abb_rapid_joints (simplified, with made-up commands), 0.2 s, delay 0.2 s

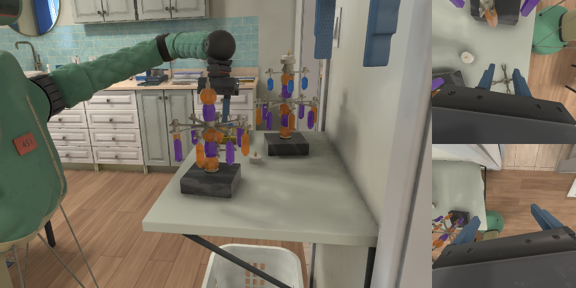R joints -24 133 33 93 128 -89 24, 731 -447 326, 0 0 -100, 0 -100 0, 110. L joints 109 44 -96 118 -66 80 -44, 629 79 120, -10 -20 -97, -89 46 0, 39. Torso joints 475. Base. Camera 552 -799 345, 8 94 -32, 99 -9 -4
T_ROB_R: MoveAbsJ [-23.7,132.9,32.9,93.4,128.5,-89.1,24.3], v10, fine, tool0;
T_ROB_R: g_MoveTo 110.0;
T_ROB_L: MoveAbsJ [109.2,43.9,-96.0,118.1,-65.7,80.3,-44.4], v10, fine, tool0;
T_ROB_L: g_MoveTo 38.9;
Set_torso [474.9];
Set_base [0.0,0.0,0.0];

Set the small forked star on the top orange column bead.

T_ROB_R: MoveAbsJ [-23.8,132.8,32.9,93.4,128.4,-89.0,24.3], v10, fine, tool0;
T_ROB_L: MoveAbsJ [103.0,52.5,-96.2,119.4,-66.2,77.2,-52.4], v200, fine, tool0;
Set_torso [476.0];
Set_base [-0.1,-0.1,0.0];
